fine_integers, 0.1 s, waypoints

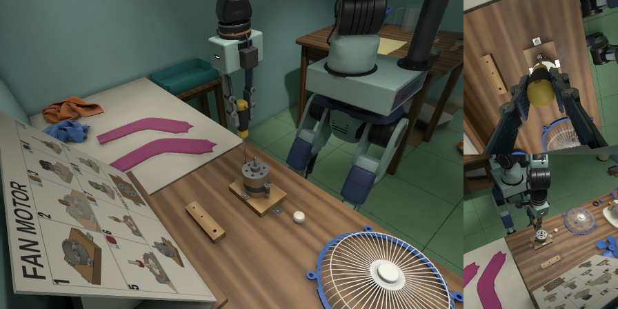R 433 -43 1012, -1 -2 -100, -100 8 1, 30. Base. Camera 789 385 1338, -46 -63 -63, -76 65 -10
43256,-4345,101182,21173,-22947,132,3049,0,0,0

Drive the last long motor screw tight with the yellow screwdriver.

43045,-4394,101196,28040,-13932,312,2033,8,-49,5
